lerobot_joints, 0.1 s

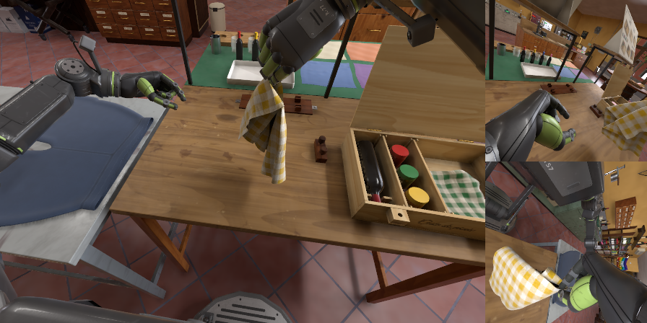R joints 99 26 -68 85 125 -82 -91, 458 11 335, 40 41 -82, -81 57 -11, 0, tips 13 31 123, 18 43 123, 6 45 62, -10 43 56, -22 42 51. L joints 63 59 -56 75 134 -60 5, 550 250 207, -23 -85 -47, -97 26 0, 11, tips 15 -28 124, 15 -65 125, 6 -44 74, -10 -40 66, -21 -39 59. Torso joints 369. Base. Head 8 50. Camera 99 13 533, 63 9 -77, 14 -99 0
{"right_j1.pos": 99.5, "right_j2.pos": 25.9, "right_j3.pos": -68.0, "right_j4.pos": 84.7, "right_j5.pos": 124.8, "right_j6.pos": -81.9, "right_j7.pos": -91.4, "right_grip.pos": 0, "right_thumb_x.pos": 13.3, "right_thumb_y.pos": 30.5, "right_thumb_z.pos": 123.4, "right_index_x.pos": 18.1, "right_index_y.pos": 42.9, "right_index_z.pos": 122.7, "right_middle_x.pos": 6.5, "right_middle_y.pos": 45.0, "right_middle_z.pos": 62.4, "right_ring_x.pos": -10.1, "right_ring_y.pos": 43.1, "right_ring_z.pos": 55.9, "right_little_x.pos": -22.0, "right_little_y.pos": 41.6, "right_little_z.pos": 51.1, "left_j1.pos": 63.4, "left_j2.pos": 59.2, "left_j3.pos": -55.6, "left_j4.pos": 74.9, "left_j5.pos": 133.5, "left_j6.pos": -60.2, "left_j7.pos": 4.5, "left_grip.pos": 12, "left_thumb_x.pos": 15.0, "left_thumb_y.pos": -28.3, "left_thumb_z.pos": 124.2, "left_index_x.pos": 15.4, "left_index_y.pos": -65.1, "left_index_z.pos": 125.2, "left_middle_x.pos": 6.5, "left_middle_y.pos": -43.5, "left_middle_z.pos": 74.0, "left_ring_x.pos": -9.9, "left_ring_y.pos": -40.4, "left_ring_z.pos": 66.2, "left_little_x.pos": -21.2, "left_little_y.pos": -39.3, "left_little_z.pos": 59.3, "t1.pos": 369.3, "forward.pos": 0.0, "left.pos": 0.0, "turn_left.pos": 0.0, "pan.pos": 8.1, "tilt.pos": 50.0}

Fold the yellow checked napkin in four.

{"right_j1.pos": 99.5, "right_j2.pos": 25.9, "right_j3.pos": -68.0, "right_j4.pos": 84.7, "right_j5.pos": 124.8, "right_j6.pos": -81.9, "right_j7.pos": -91.4, "right_grip.pos": 0, "right_thumb_x.pos": 17.0, "right_thumb_y.pos": 47.7, "right_thumb_z.pos": 118.1, "right_index_x.pos": 21.6, "right_index_y.pos": 28.2, "right_index_z.pos": 114.6, "right_middle_x.pos": 6.5, "right_middle_y.pos": 45.0, "right_middle_z.pos": 62.3, "right_ring_x.pos": -10.3, "right_ring_y.pos": 43.3, "right_ring_z.pos": 55.8, "right_little_x.pos": -21.3, "right_little_y.pos": 40.8, "right_little_z.pos": 51.4, "left_j1.pos": 63.4, "left_j2.pos": 59.2, "left_j3.pos": -55.5, "left_j4.pos": 74.9, "left_j5.pos": 133.5, "left_j6.pos": -60.2, "left_j7.pos": 4.5, "left_grip.pos": 12, "left_thumb_x.pos": 15.1, "left_thumb_y.pos": -28.2, "left_thumb_z.pos": 124.2, "left_index_x.pos": 15.3, "left_index_y.pos": -65.4, "left_index_z.pos": 125.2, "left_middle_x.pos": 6.4, "left_middle_y.pos": -43.6, "left_middle_z.pos": 73.5, "left_ring_x.pos": -10.0, "left_ring_y.pos": -40.8, "left_ring_z.pos": 65.6, "left_little_x.pos": -20.7, "left_little_y.pos": -39.5, "left_little_z.pos": 59.3, "t1.pos": 369.3, "forward.pos": 0.0, "left.pos": 0.0, "turn_left.pos": 0.0, "pan.pos": 8.1, "tilt.pos": 50.0}
